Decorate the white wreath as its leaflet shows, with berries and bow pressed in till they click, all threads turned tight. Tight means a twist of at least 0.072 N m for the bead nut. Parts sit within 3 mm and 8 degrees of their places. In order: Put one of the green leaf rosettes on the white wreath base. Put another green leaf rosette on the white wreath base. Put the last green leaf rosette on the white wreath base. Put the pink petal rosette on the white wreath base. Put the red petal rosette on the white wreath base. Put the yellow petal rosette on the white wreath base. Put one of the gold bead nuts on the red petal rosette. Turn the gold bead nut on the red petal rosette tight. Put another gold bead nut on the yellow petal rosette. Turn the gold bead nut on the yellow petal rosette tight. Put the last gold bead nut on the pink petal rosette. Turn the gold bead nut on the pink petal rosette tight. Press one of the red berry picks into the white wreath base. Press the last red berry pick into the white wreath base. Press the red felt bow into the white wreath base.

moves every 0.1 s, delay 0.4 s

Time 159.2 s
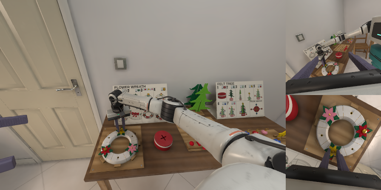C530 R463635368500600500414500448025e529562331 L428549290576528558560503420128e390584201 E464530

hold
hold
R500500500500500500489
hold
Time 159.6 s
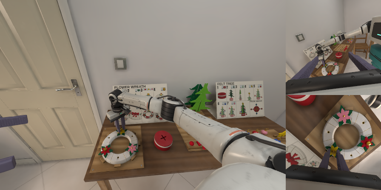C530 R464635368500600500425500434025e529562331 L428549290576528558560503420128e390584201 E464530

hold
hold
hold
hold
R500500500500504500500
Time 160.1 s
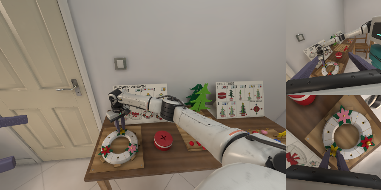C530 R463635368500600500425500434017e529562331 L428549290576528558560503420128e390584201 E464530

R500501500500523500500
R500501500500542500500
R500501500500550500500e500506498
R500501500500552500500
R500501500500553500500
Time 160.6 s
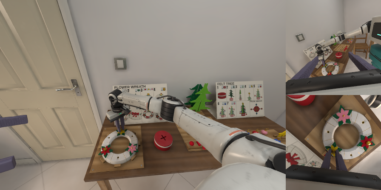C530 R463635368500600500424500436017e529562331 L428549290576528558560503420128e390584201 E464530

R500501499500552500500
R500501499500552500500
R500501500500552501500
R500501500500552501500
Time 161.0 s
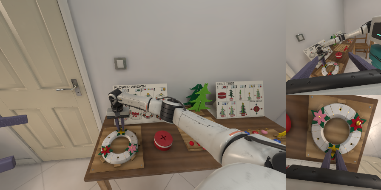C530 R463635368500600500400500501017e528563330 L428549290576528558560503420128e390584201 E464530

R500501500500553500500e498507497
R500501500500553500500
R499501500500552500500
R499501500500552500500
